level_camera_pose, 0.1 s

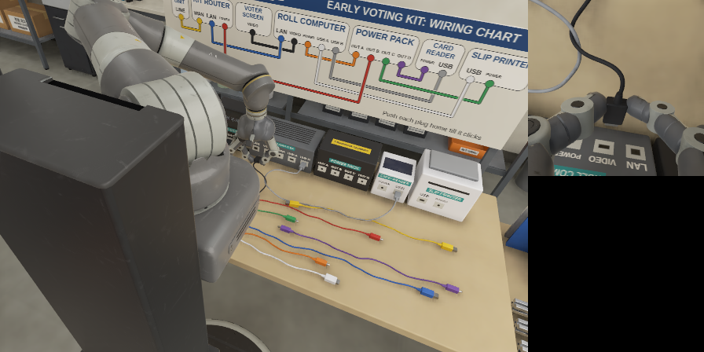R 21 696 873, 6 99 8, -97 4 26, 16, tips 0 -20 175, 30 95 176, 0 19 177, -30 95 176. Base. Camera 775, 4 66 75, 100 -6 0
R505674468506599508403504526016t500500500i500500500m500500500r500500500 B500500500

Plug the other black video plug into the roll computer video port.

R508679474506599508403504526001t500510496m500483494
